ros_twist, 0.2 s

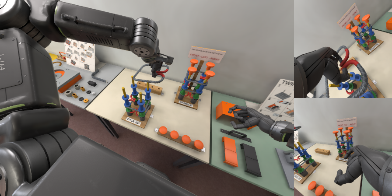R 433 -203 277, -6 75 -66, 100 8 0, 24, tips 14 14 90, 14 64 91, 6 37 62, -9 34 55, -18 33 50. L 476 134 364, 0 1 -100, -100 4 0, 9, tips 15 -25 90, 15 -54 92, 5 -38 52, -9 -35 47, -18 -35 43. Base. Camera 123 29 642, 58 25 -78, 40 -92 0

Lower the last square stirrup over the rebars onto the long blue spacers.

right_twist: {linear: {x: -0.001, y: 0.003, z: 0.001}, angular: {x: 0.00, y: 0.00, z: 0.00}}
right_gripper: {position: 0.024}
right_thumb: {thumb_x: 0.000, thumb_y: 0.000, thumb_z: 0.000}
right_index: {index_x: 0.000, index_y: 0.000, index_z: 0.000}
right_middle: {middle_x: 0.000, middle_y: 0.000, middle_z: 0.000}
right_ring: {ring_x: 0.000, ring_y: 0.000, ring_z: 0.000}
right_little: {little_x: 0.000, little_y: 0.000, little_z: 0.000}
left_twist: {linear: {x: -0.045, y: 0.185, z: -0.072}, angular: {x: 0.02, y: 0.02, z: -0.02}}
left_gripper: {position: 0.000}
left_thumb: {thumb_x: 0.000, thumb_y: 0.000, thumb_z: 0.000}
left_index: {index_x: 0.000, index_y: 0.000, index_z: 0.000}
left_middle: {middle_x: 0.000, middle_y: 0.000, middle_z: 0.000}
left_ring: {ring_x: 0.000, ring_y: 0.000, ring_z: 0.000}
left_little: {little_x: 0.000, little_y: 0.000, little_z: 0.000}
cmd_vel: {linear: {x: 0.000, y: 0.000}, angular: {z: 0.00}}
